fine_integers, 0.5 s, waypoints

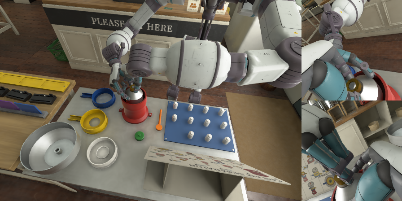R 573 -235 171, 12 86 -50, 99 -13 1, 50, tips 25 11 153, 24 107 154, 9 55 81. L 578 -226 213, 1 -1 -100, 58 82 -1, 15, tips 22 -33 153, 23 -82 155, 9 -54 81. Camera 1017 26 712, -60 -22 -77, -37 93 3
57341,-23497,17061,-17012,-15032,-9946,4955,2499,1114,15326,2355,10671,15449,857,5548,8101,57758,-22618,21286,9465,29821,-152,1479,2199,-3299,15319,2285,-8201,15497,887,-5436,8082

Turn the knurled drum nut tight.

57334,-23478,16454,-17038,-14997,-9833,3459,2012,1757,15284,2258,9869,15449,858,5550,7973,57734,-22808,21307,22484,21902,-48,10,2224,-4481,15026,2479,-6942,15197,886,-5490,7933
